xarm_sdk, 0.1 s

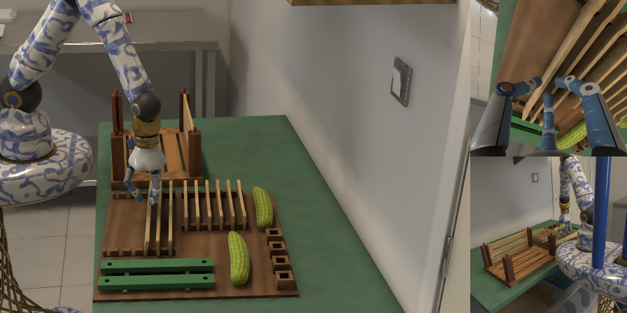R 378 -199 92, -1 0 -100, 100 -8 -1, 26, tips 0 -21 147, 18 11 147, -18 10 147. Base. Camera 345 -1760 956, 15 89 -43, 99 -15 2
arm.set_servo_cartesian([378.4, -198.5, 92.4, -179.5, 0.0, 85.2])
arm.set_gripper_position(154)
arm.move_thumb(0.0, -21.1, 146.8)
arm.move_index(18.0, 10.7, 146.6)
arm.move_middle(-17.8, 10.4, 146.5)
base.move(0.0, 0.0, 0.0)

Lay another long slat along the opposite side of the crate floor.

arm.set_servo_cartesian([382.0, -199.2, 71.5, -180.0, -0.2, 85.4])
arm.move_thumb(0.0, -21.0, 146.8)
arm.move_index(17.7, 10.4, 146.5)
arm.move_middle(-17.7, 10.7, 146.7)
base.move(0.0, 0.1, 0.0)
